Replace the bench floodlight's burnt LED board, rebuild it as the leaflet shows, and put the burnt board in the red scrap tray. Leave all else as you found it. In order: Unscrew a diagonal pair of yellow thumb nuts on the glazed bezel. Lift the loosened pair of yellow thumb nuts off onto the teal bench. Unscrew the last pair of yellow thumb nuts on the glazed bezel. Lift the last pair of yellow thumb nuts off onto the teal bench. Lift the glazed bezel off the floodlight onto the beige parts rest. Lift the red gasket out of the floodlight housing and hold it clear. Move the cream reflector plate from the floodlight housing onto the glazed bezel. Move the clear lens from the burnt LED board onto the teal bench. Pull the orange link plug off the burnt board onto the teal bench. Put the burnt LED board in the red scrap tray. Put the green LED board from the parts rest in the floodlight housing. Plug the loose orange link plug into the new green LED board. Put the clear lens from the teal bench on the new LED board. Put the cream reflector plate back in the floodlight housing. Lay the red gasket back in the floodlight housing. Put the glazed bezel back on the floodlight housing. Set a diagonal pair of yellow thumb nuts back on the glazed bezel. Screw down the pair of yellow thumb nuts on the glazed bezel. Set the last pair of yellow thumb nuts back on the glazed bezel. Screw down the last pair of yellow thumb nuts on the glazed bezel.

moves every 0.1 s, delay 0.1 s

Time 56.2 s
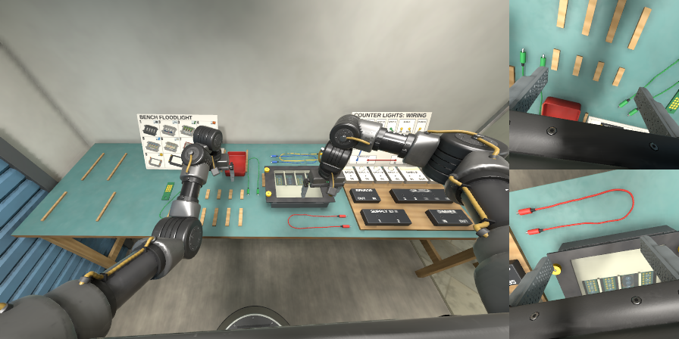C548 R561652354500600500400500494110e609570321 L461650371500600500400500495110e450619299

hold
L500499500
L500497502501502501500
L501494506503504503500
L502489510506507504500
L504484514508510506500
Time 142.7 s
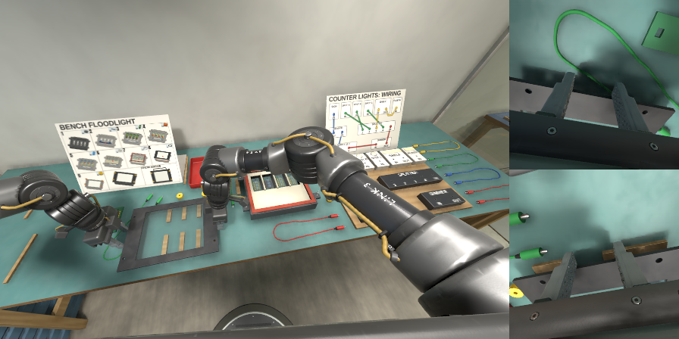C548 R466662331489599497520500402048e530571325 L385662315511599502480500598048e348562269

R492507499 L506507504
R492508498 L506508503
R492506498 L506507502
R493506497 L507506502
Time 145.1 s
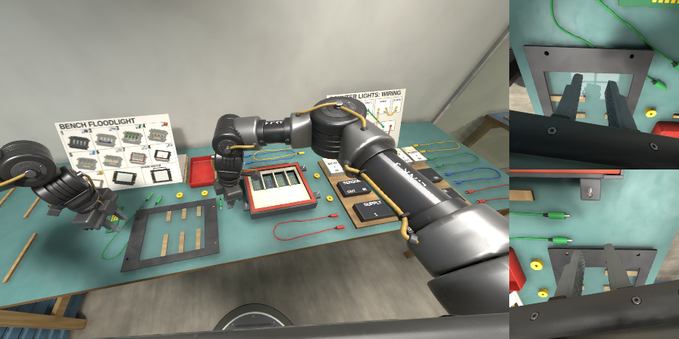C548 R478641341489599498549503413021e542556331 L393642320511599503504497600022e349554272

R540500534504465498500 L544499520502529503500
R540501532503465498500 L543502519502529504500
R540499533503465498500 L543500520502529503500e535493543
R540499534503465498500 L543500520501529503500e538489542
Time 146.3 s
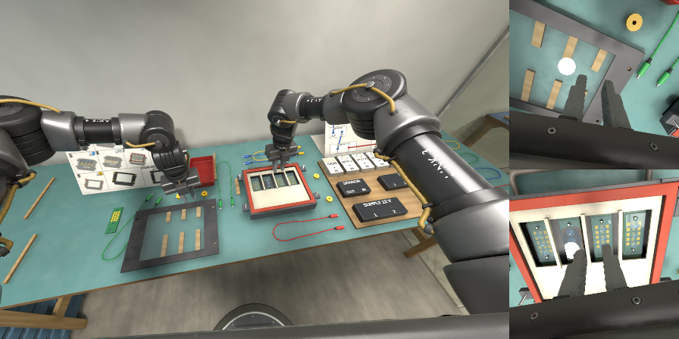C548 R524643380500600500594500534021e557546333 L441643343500600500594500535020e392550316

hold
hold
B501500499
B505500489
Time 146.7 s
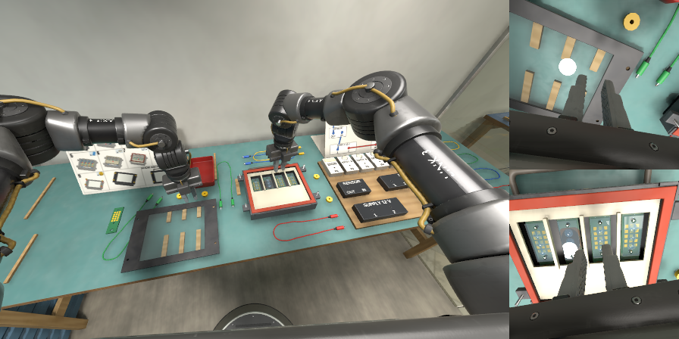C548 R524643380500600500594500535021e558547334 L442643344500600500594500535020e393550317

L501500500 B513500472
R503501502 B519499458
R505503504 L504501504 B521499459
B518500466
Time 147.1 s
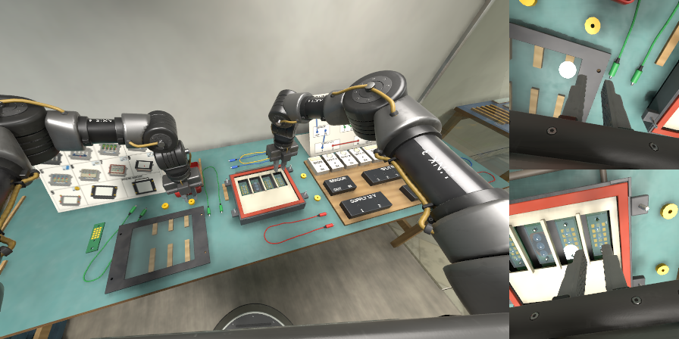C548 R525642380500600500594500534021e556547334 L442643344500600500594500535020e392550314

B511500482
R495496495500499499500 L496498495
hold
hold
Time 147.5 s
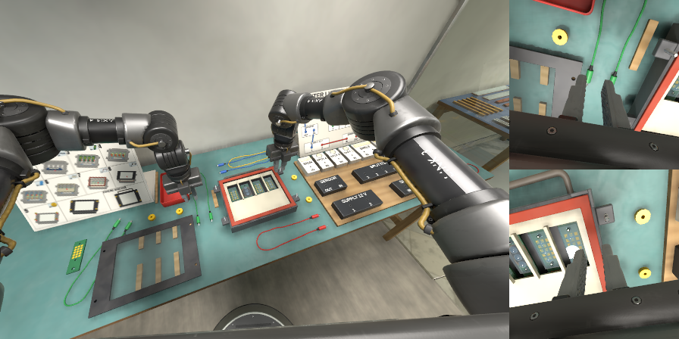C548 R524642380500600500594500535021e558547334 L442643344500600500594500535020e394549318

hold
L503501503
hold
hold
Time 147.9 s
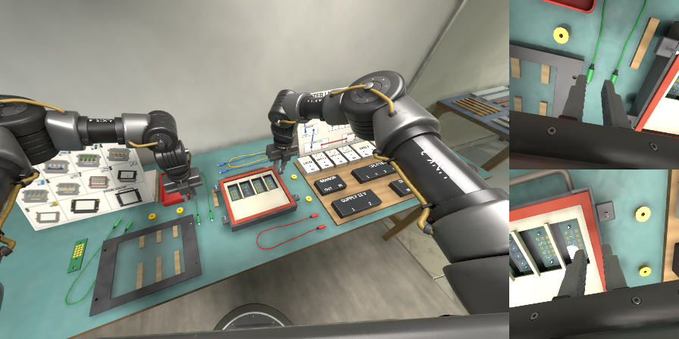C548 R524643379500600500594500535021e557547333 L442643343500600500594500535020e392549316

hold
hold
hold
R502513501
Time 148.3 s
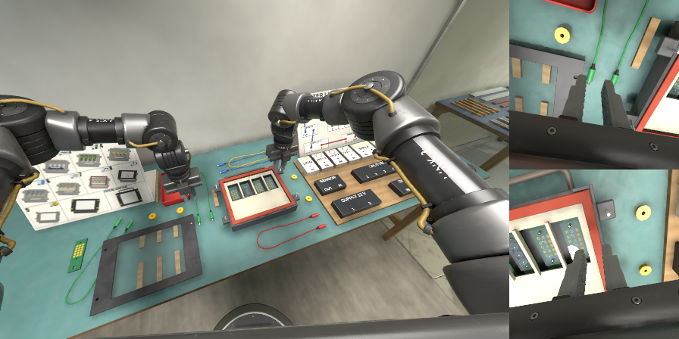C548 R524642380500600500594500535021e558547334 L442643344500600500594500535020e393549318

R501524501
R500526500
R500521500e498522500
R500516499
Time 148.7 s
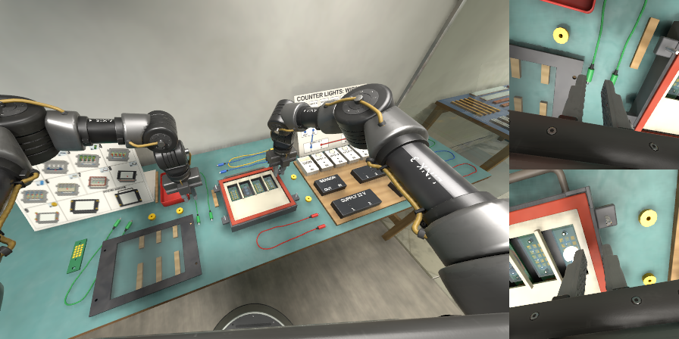C548 R525652380500600500594500535021e556555333 L442643343500600500594500535020e393549317

R501511499
R500505500
hold
hold
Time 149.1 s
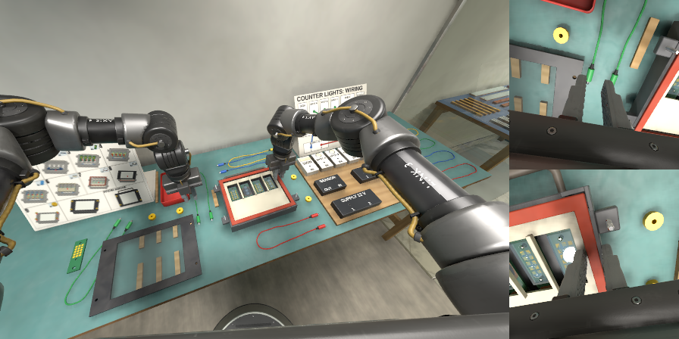C548 R525655380500600500594500535021e555558333 L442643343500600500594500535020e393549317

R500499499500500500479
hold
hold
R500500500
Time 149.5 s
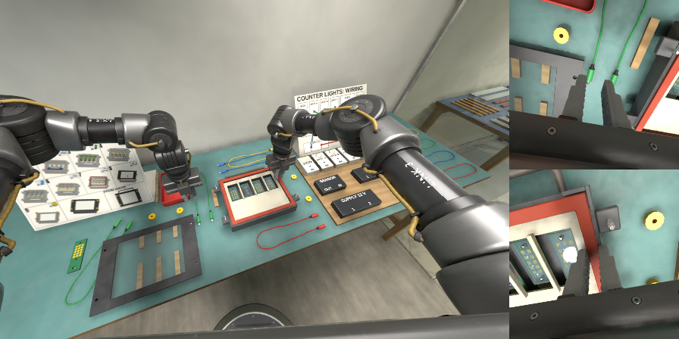C548 R525655380500600500594500535013e556558333 L442643343500600500594500535020e393549317

hold
hold
R500495500
R500489500
R502478500
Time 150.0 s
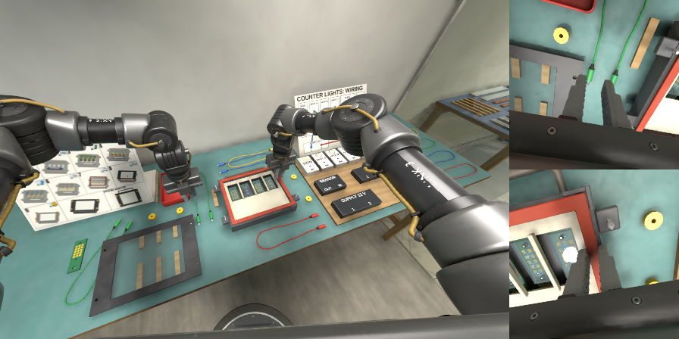C548 R525653380501600500594500535013e556556333 L442643343500600500594500535020e393549317

R507470500
R524474503
R543485505
R554494507
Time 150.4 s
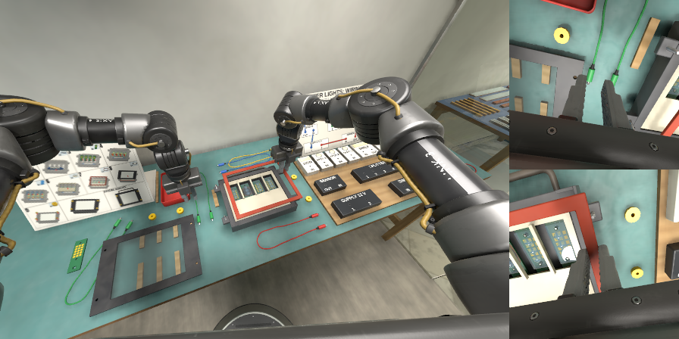C548 R535643381501600500594499535013e566548334 L442643344500600500594500535020e394550317

R557499507 L504500501
R555500506 L515500505
R554499506 L528500509e529492512
R555500507 L540500514e543490516
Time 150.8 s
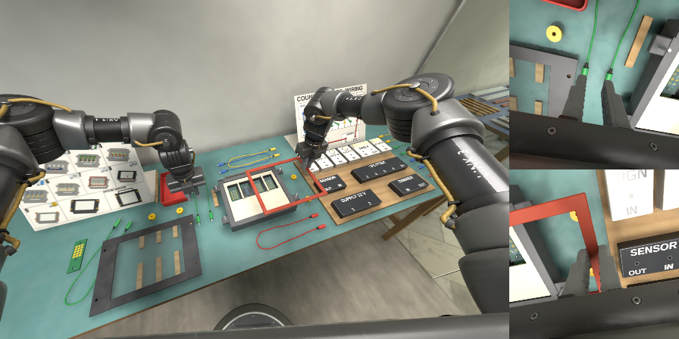C548 R556643384500600500594500535013e578547333 L446643345500600500594500535020e396550318

R557500507e527508494 L549499518
R556500507e524513494 L553499518
R555501506 L552500517
R552498507 L552499518
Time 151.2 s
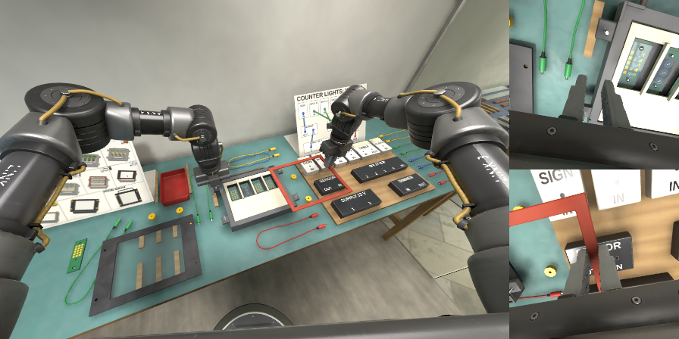C548 R580643387500600500594500535013e589550330 L467643352500600499594500535020e415548325

R550499506e505512499 L551500517
R541500504 L550500517
R530501503 L547500517
R516500502 L539501513
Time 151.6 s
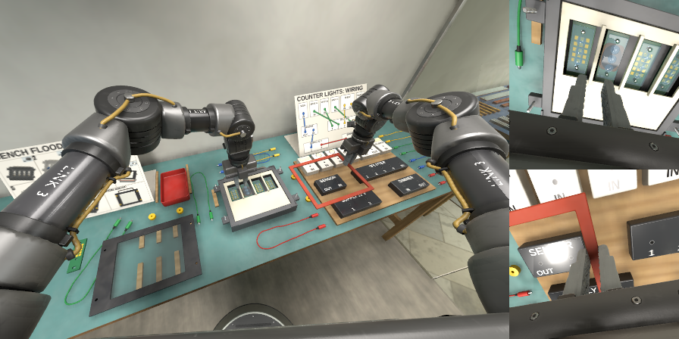C548 R600643390500600500594500535013e593554330 L489643360500600499594500535020e441550327

L526503509
L512502505
hold
L499500500
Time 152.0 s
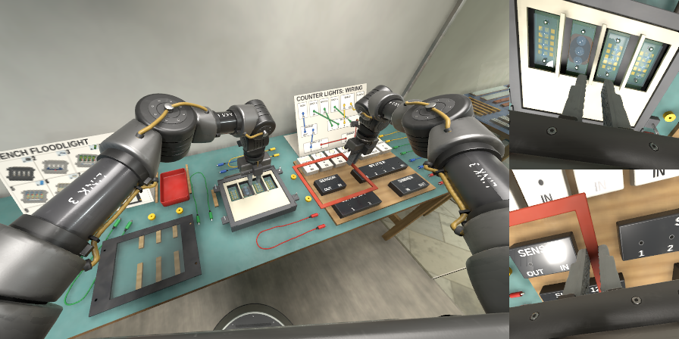C548 R602643390500600500594500535013e592555330 L499643364500600499594500535020e457553324

hold
L500502500
L500512500
L499522500
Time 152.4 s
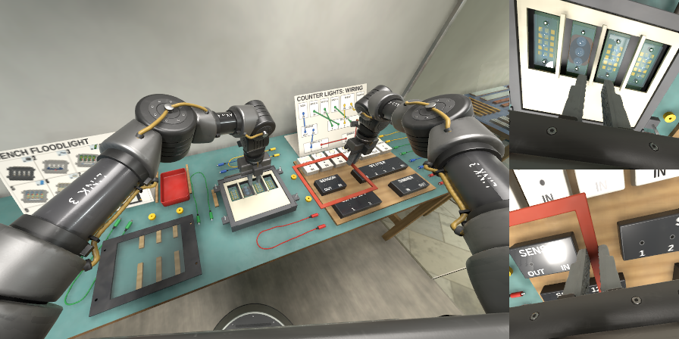C548 R602643390500600500594500535013e592555330 L499644364500600500594500535020e457553324

L499525500500501500500
R500499500 L500522500
L500516500
L500510500
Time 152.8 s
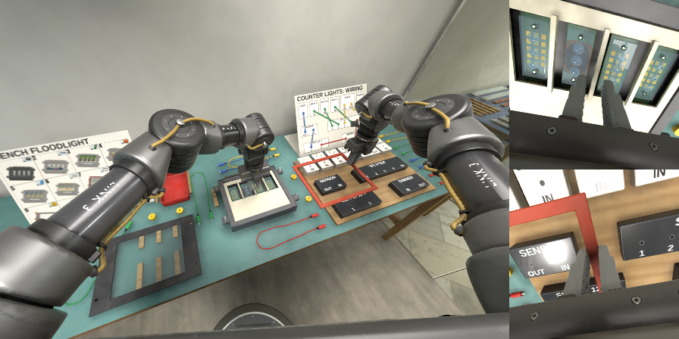C548 R602643390500600500594500535013e592555330 L499655364500600499594500534020e459560323

hold
R499499499 L500501499
L500500499500500500480
hold
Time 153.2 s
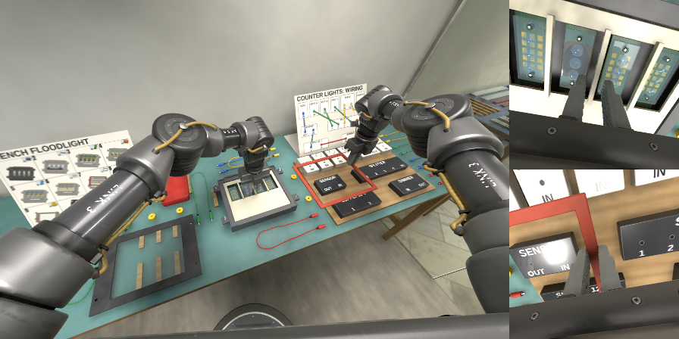C548 R602643390501600500594500535013e592555330 L499656364500600500594500534020e460562323

hold
hold
hold
hold
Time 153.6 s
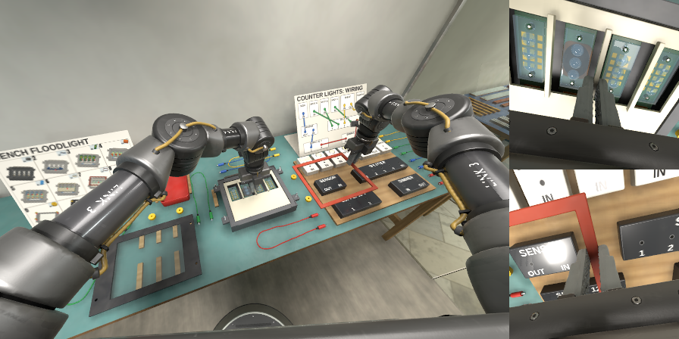C548 R602643390500600500594500535013e592555330 L499656364500600500594500534005e460562323

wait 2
L500494500
L500486500
L499476500
L495471497
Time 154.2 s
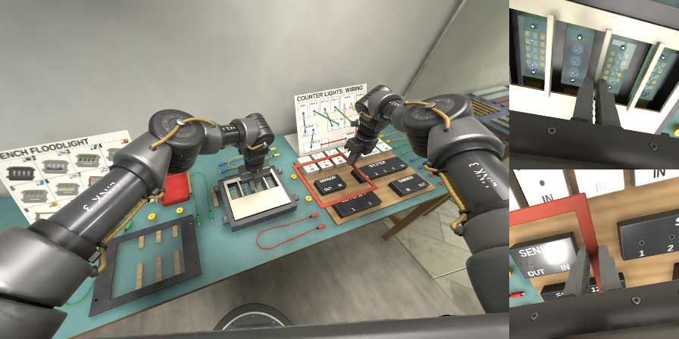C548 R602643390500600500594500535013e592555330 L499653364500600500594500534005e459560323

L481474488
Re500499500 L467482478e447479509
L458490473e441485506
L455497470e442494502
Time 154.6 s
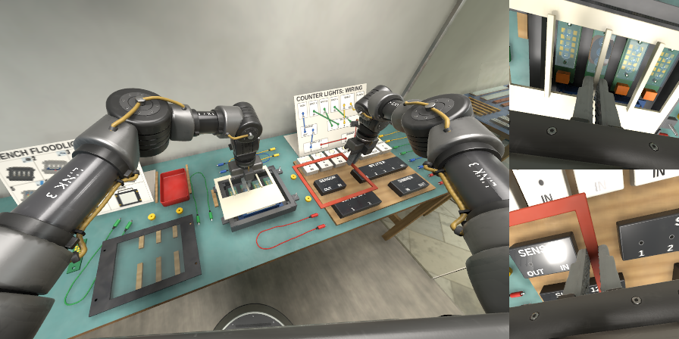C548 R602643390500600500594500535013e592555330 L489643358500600501594500534005e445551326

L455500469e443497499
L455500469e448497495
L456499470
L456500470
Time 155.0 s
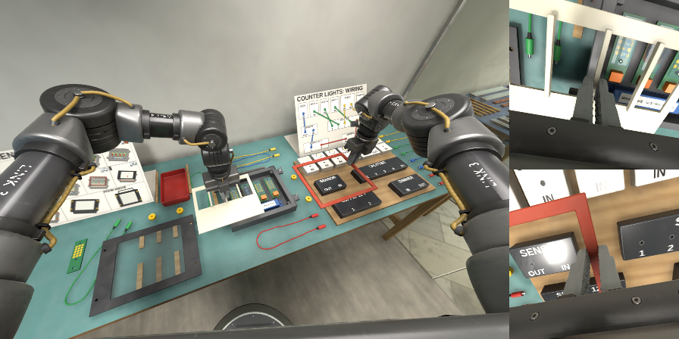C548 R602643390500600500594500535013e592555330 L468643343500600500594500534005e415549325

L455500469
L455501469
L455500470
L456500470e455498479
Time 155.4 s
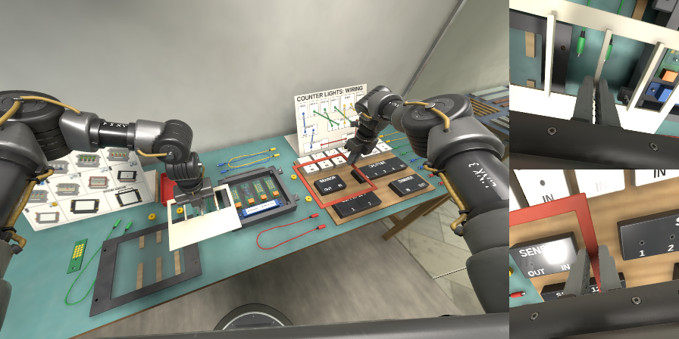C548 R602643390500600500594500535013e592555330 L451643332500600500594500534005e400549320

L456500470e458495477
L455500470e456498473
L456499471e457500470
L456501470e457502466
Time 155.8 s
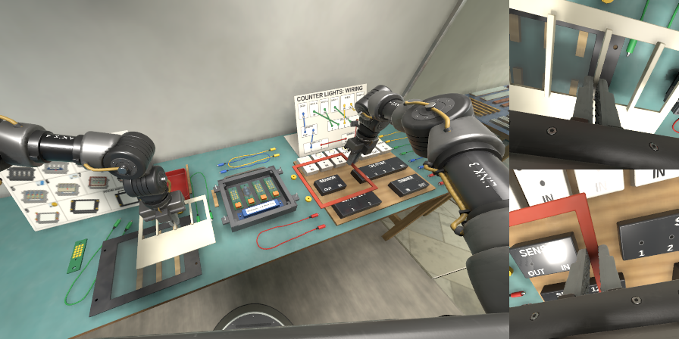C548 R602643390500600500594500535013e592555330 L429643317500600500594500534005e375548306

L457503471e459504463
L459508472e463508462
L469522479e474515472
L481534487e486522484
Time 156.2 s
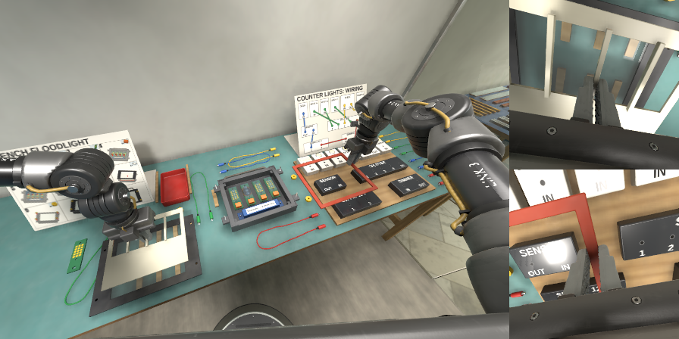C548 R602643390501600500594500535013e592555330 L413648306500600500594500534005e361552291

L491534494e496522494
L497527499e501519499
L500514501e501508501
hold
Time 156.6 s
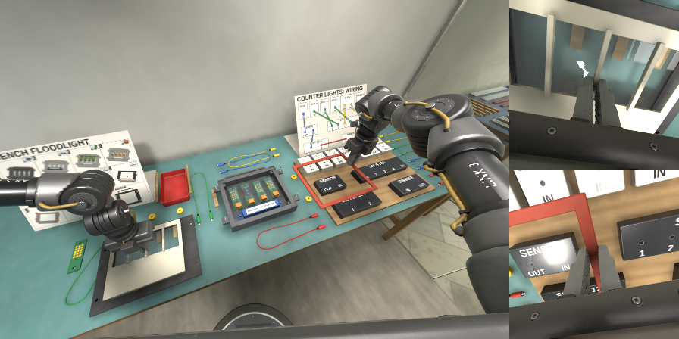C548 R602643390501600500594500535013e592555330 L410659304500600499594501534005e360559289

hold
L500499499
L500501499
L500506500
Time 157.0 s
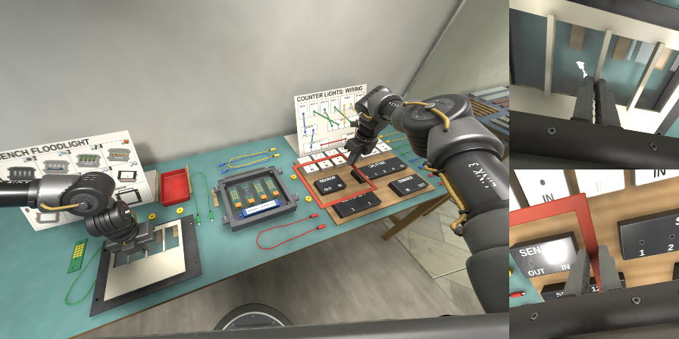C548 R602643390501600500594500535013e592555330 L410660304500600500594500534005e360560290

L500511500
L500511500
L501508500
L500504499
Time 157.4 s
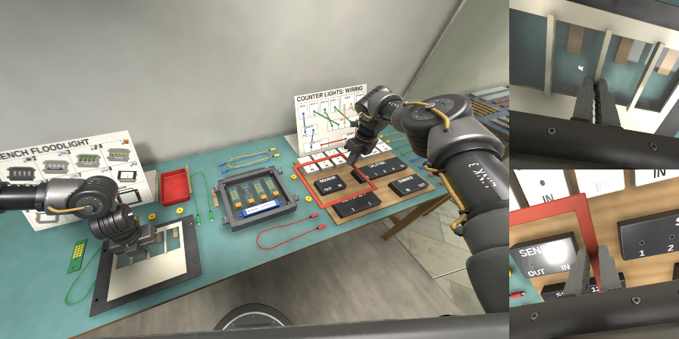C548 R602643390501600500594500535013e592555330 L410664304500600500594500534005e360563290

L500501499500500500519
hold
hold
hold
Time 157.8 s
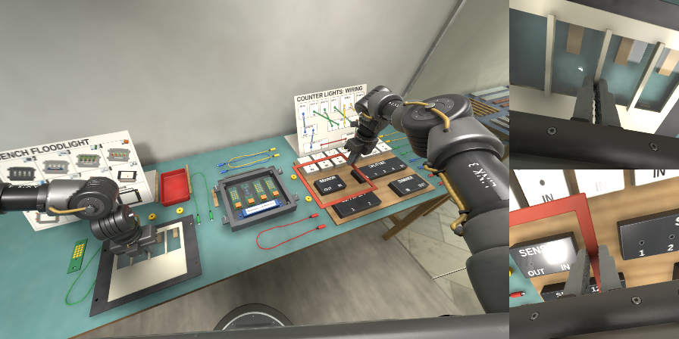C548 R602643390500600500594500535013e592555330 L410665304500600500594500535012e360563290

hold
L500500500
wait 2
L500495500
L500488500
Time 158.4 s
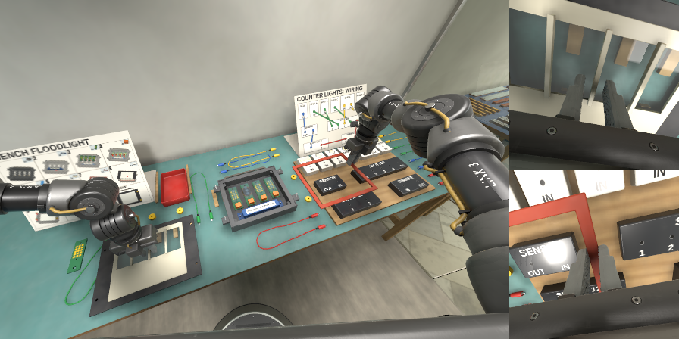C548 R602643390500600500594500535013e592555330 L410664304500600500594500534024e360563290

L500478500
L502469500
L508461505
L516458511500500500517
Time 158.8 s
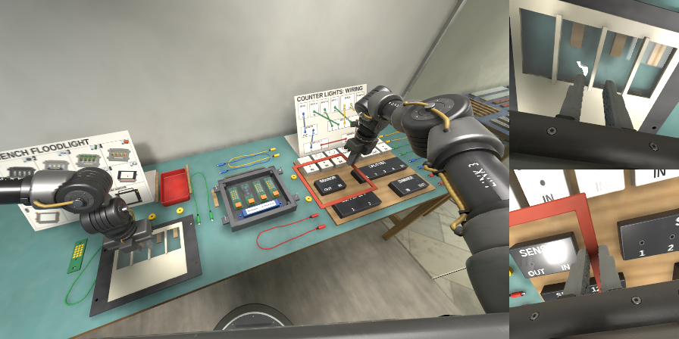C548 R602643390501600500594500535013e592555330 L412651305500600500594500534024e360555290

L528470521e524478527
L539486529e538485539
L543496533
L544499534
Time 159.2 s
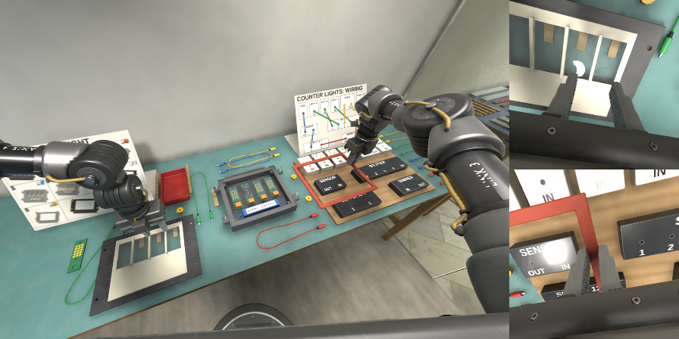C548 R602643390501600500594499535013e592555330 L424643315500600500594500534041e369548300

L544500533
L544500532
L544500532
L544499533
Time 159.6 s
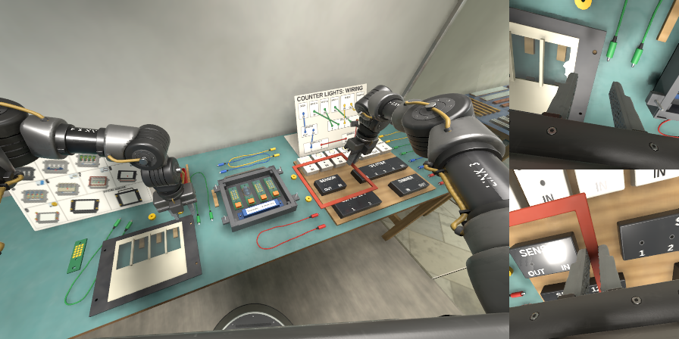C548 R602643390501600500594499535013e592555330 L445643331500600499594500535041e393549317

L544499533e546499519
L543500532e548500516
L544500533e549500514
L543499532
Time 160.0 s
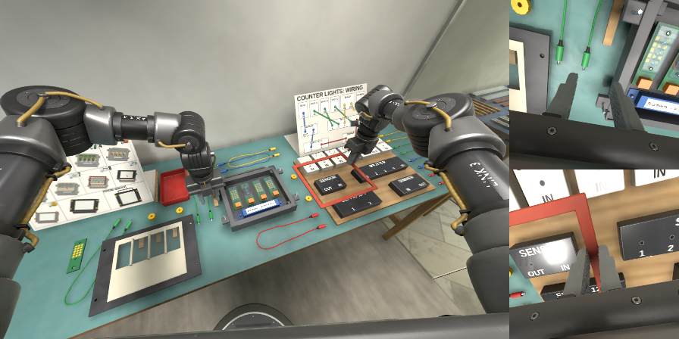C548 R602643390501600500594500535013e592555330 L462643344500600499594501535041e408548323

L544499532
L544501532
L543502533
L539505530
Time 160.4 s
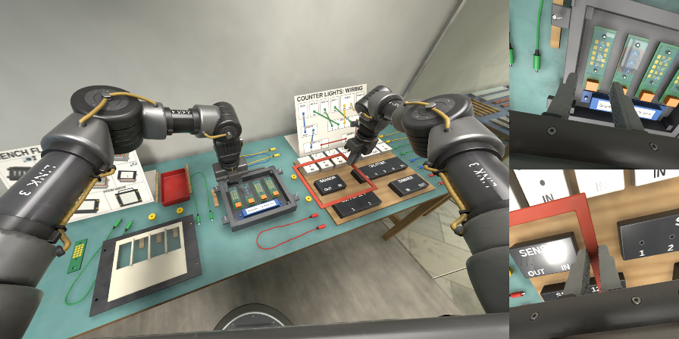C548 R602643390501600500594500535013e592555330 L481643358500600499594500535041e431550327

L526511520
L512517510
L502513504
hold
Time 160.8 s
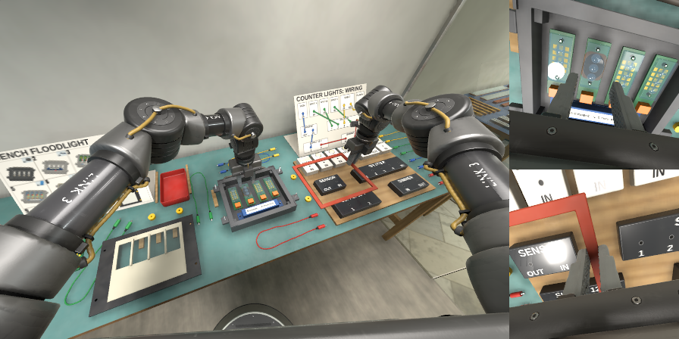C548 R602643390500600500594500535013e592555330 L491649366500600499594500535041e451556325

hold
hold
L501511499
L500522499
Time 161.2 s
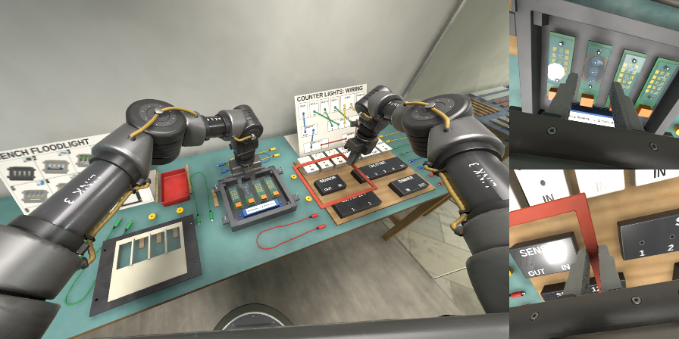C548 R602643390500600500594500535013e592555330 L491650366500600500594500535041e451557325

L500524499
L499520500
L499515500
L500510499
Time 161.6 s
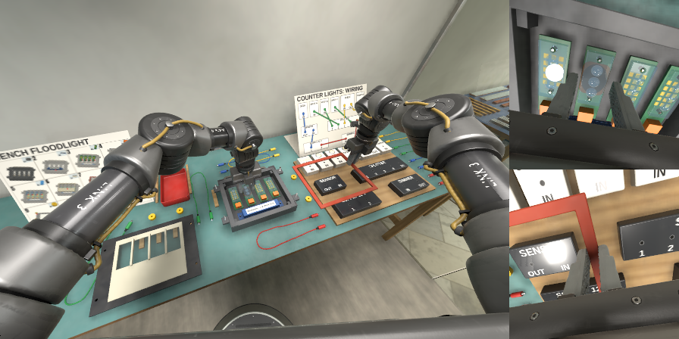C548 R602643390500600500594500535013e592555330 L491659365500600500594500534041e453564324

L500504500
hold
hold
L500500499500500500485
hold
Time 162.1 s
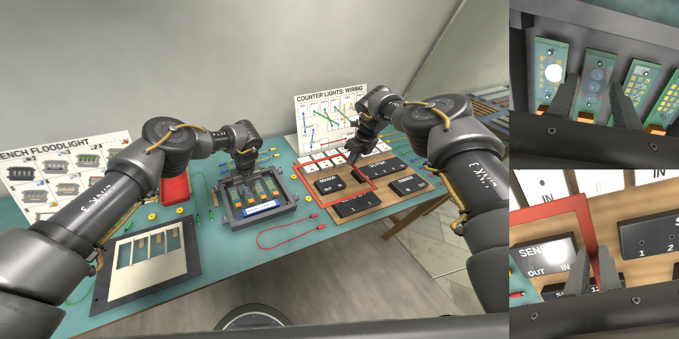C548 R602643390500600500594500535013e592555330 L491661365500600500594500535041e453565324

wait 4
L499500500500500500494
hold
hold
L500500500
